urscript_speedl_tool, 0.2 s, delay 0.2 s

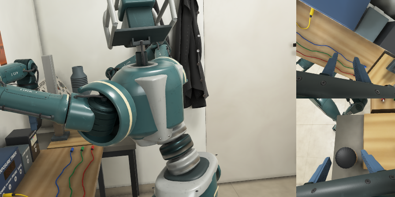R -177 456 1413, 16 86 -48, -95 0 -32, 76. L -441 344 972, -2 100 -1, -33 0 94, 39. Base. Camera 562, -2 27 96, 100 7 0

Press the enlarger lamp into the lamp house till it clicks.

speedl(in_tool([-0.001, -0.001, 0.002, 0.00, 0.00, 0.00]), a=5) # right
rq_move(159) # right
speedl(in_tool([0.000, 0.000, 0.000, 0.00, 0.00, 0.00]), a=5) # left
rq_move(164) # left
set_base([0.000, 0.000, 0.00])
